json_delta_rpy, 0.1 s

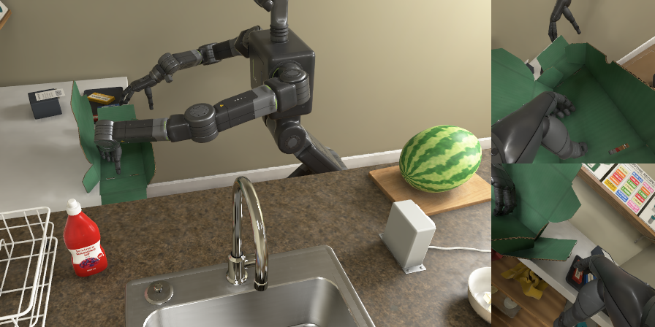R 540 -232 906, 26 4 -96, 96 11 27, 96, tips 16 -12 123, 21 106 124, 4 107 125, -13 107 121, -28 104 102. L 631 108 857, 1 0 -100, -10 100 0, 62, tips 15 -8 125, 21 -85 126, 4 -84 125, -12 -85 121, -27 -87 109. Base. Camera 493 1382 1740, -21 -78 -59, -97 25 2

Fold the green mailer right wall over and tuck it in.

{"right": {"position": {"x": 5.0, "y": 9.2, "z": -3.7}, "rotation": {"roll": -0.1, "pitch": 0.9, "yaw": -3.6}}, "left": {"grip": 0.67, "middle": {"middle_x": 0.1, "middle_y": -0.9, "middle_z": 0.3}}}
